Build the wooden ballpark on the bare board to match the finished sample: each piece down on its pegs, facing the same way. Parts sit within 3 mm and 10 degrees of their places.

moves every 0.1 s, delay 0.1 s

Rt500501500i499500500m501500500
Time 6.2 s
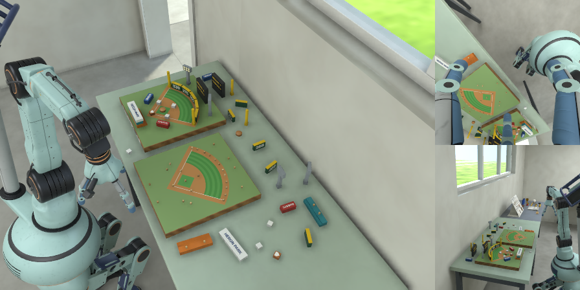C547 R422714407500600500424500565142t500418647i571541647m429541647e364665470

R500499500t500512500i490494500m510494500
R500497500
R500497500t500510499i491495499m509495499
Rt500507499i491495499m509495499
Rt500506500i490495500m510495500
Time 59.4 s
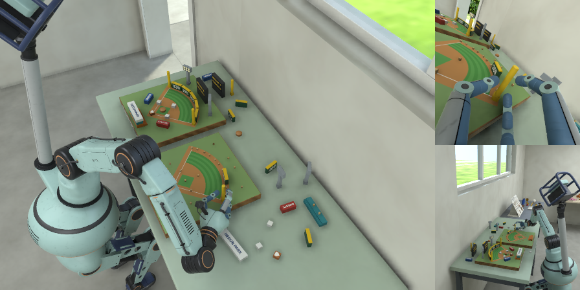C547 R500765439531507595595500469034t500475647i521512646m479512646e439705431

hold
R500496500
R500490500
R500477500
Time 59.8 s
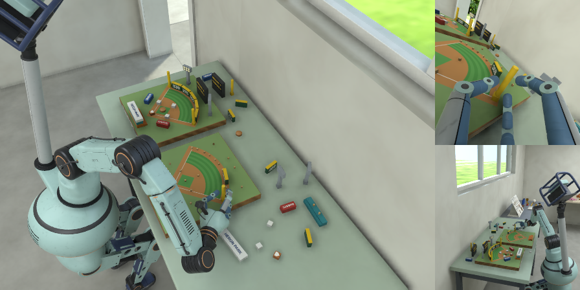C547 R500763439531507595595500469034t500475647i521512646m479512646e438704432

R500465500t500497500i503502500m496502500
R500455502499500502500
R501452506498500504500t500497500
R503460516496501511500m499501500
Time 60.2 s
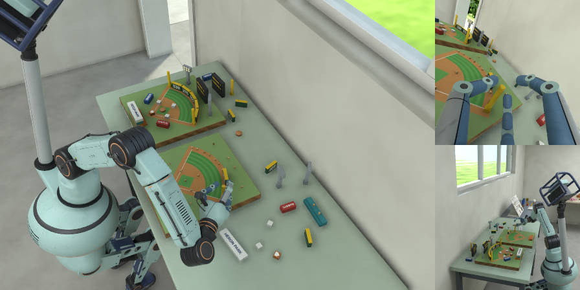C547 R500745440531510595595502469040t500472647i524514646m476514646e433694437

R505470526494503518500
R507482535492505525500
R508492541490507530500
R508497544489509531500
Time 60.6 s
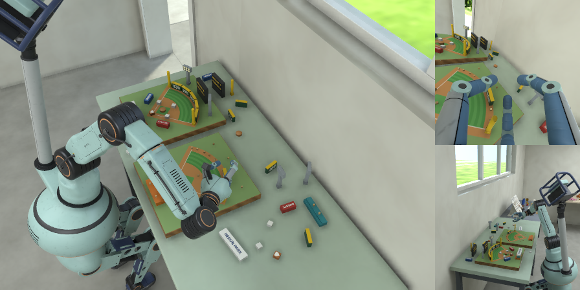C547 R503737454530531590587530460041t500471647i524514646m475514646e426682451

R508498546488511531500
R508498545487513530500
R509497545487516530500
R509497545486518528500
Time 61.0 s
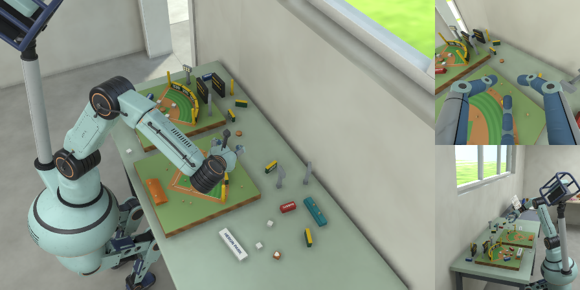C547 R506738474525560576556555438041t500471647i524514646m475514646e419675468

R508498545486519526500
R508498545486521525500
R509498546486523523500
R509499546485524521500
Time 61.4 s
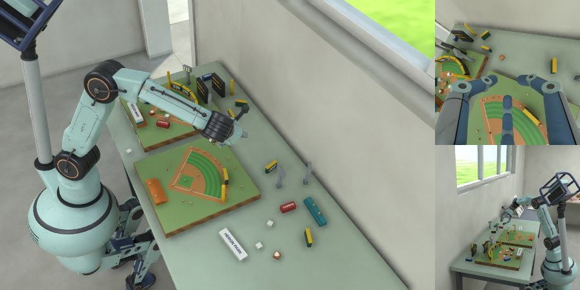C547 R509738490519580557519554418041t500471647i524514646m475514646e415673478

R509500546484525520500
R509505546484526518500
R509511547483527516500
R508522546483528513500
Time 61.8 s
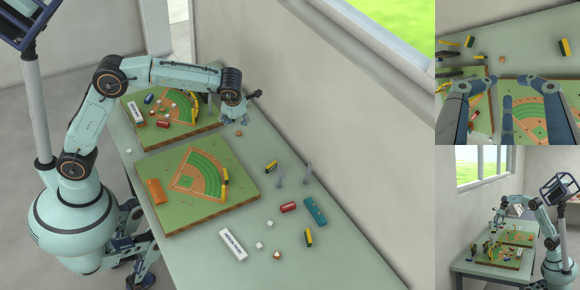C547 R513740512509596526468527409041t500471647i524514646m475514646e422678487

R508531542483526510500
R506537534486522508500
R505541526489517505500
R503542514494509502500
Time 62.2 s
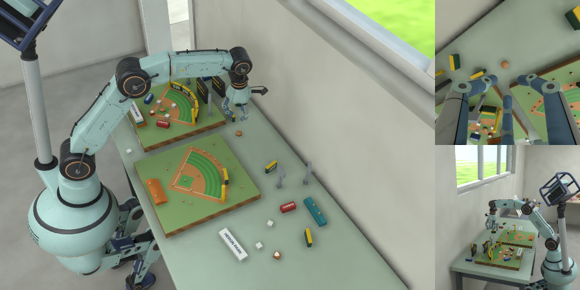C547 R516753526502600504440505420041t500471647i524514646m475514646e433689498

R501541506498504501500
R499534501
R499526500
R500516500
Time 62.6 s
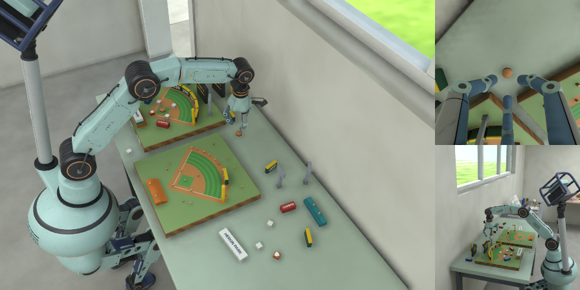C547 R516769528500600500435500424041t500471647i524514646m475514646e435692500

R500508499
R500502500
R500500500
hold
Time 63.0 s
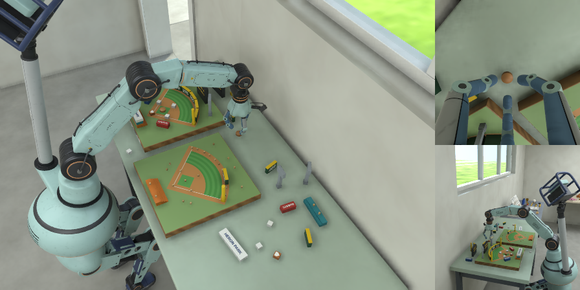C547 R516772528500600501435501424041t500471647i524514646m475514646e436692501

hold
R500503500499500500500
R500507500
R500514500
R500518500t500504500i497498500m503498500
